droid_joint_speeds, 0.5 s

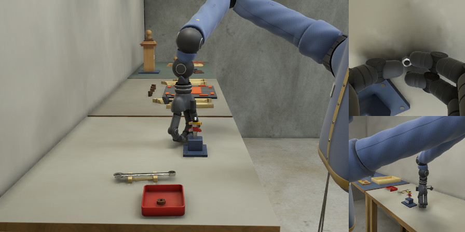R joints 122 34 -124 124 -64 14 -68, 631 -162 12, -1 -1 -100, -47 -88 1, 3, tips 0 -15 159, 15 13 161, -15 8 159. Torso joints 562. Base. Camera 447 1229 440, 15 -96 -23, -99 -15 -1

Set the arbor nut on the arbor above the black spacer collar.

[0.34, -0.03, 0.06, 0.00, -0.05, 0.36, -1.47, 1.00, 0.000, 0.000, 0.000, 0.000, 0.000, 0.000, 0.000, 0.000, 0.000, 0.000, 0.000, 0.000, 0.000]
